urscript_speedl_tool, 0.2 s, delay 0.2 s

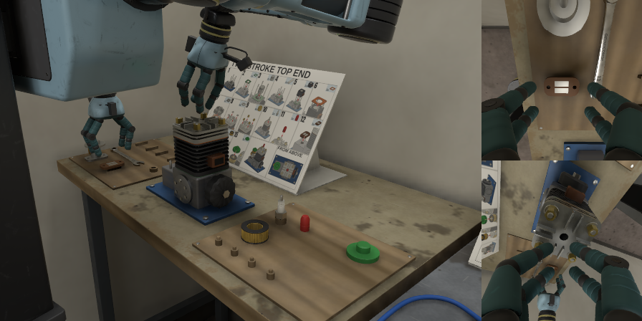R -90 192 888, -27 95 13, -43 0 -90, 19, tips 18 -18 131, 19 18 131, -19 18 131, -19 -18 131. L -341 349 1067, 0 100 0, 76 0 65, 64, tips 18 40 131, 19 -40 131, -19 -40 131, -19 40 131. Base. Camera 412, 0 34 94, 100 0 0

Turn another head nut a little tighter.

speedl(in_tool([-0.087, 0.015, 0.034, -0.34, 0.02, -1.03]), a=5) # right
rq_move(210) # right
set_thumb([0.000, 0.000, 0.000]) # right
set_index([0.000, 0.000, 0.000]) # right
set_middle([0.000, 0.000, 0.000]) # right
set_ring([0.000, 0.000, 0.000]) # right
speedl(in_tool([0.000, 0.000, 0.000, 0.00, 0.00, 0.00]), a=5) # left
rq_move(109) # left
set_thumb([0.000, 0.000, 0.000]) # left
set_index([0.000, 0.000, 0.000]) # left
set_middle([0.000, 0.000, 0.000]) # left
set_ring([0.000, 0.000, 0.000]) # left
set_base([0.000, 0.000, 0.00])
